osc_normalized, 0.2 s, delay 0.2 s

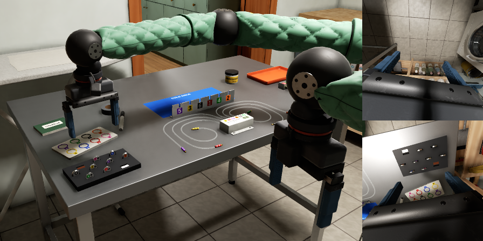R 983 -404 117, 0 0 -100, 98 22 0, 110. L 745 95 168, 0 0 -100, 0 100 0, 110. Camera 1123 461 546, -37 -82 -44, -91 41 0

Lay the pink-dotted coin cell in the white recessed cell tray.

[0.006, 0.020, -0.193, -0.002, -0.009, -0.001, -0.08, 0.002, -0.001, -0.002, 0.000, 0.000, 0.000, -1.00]
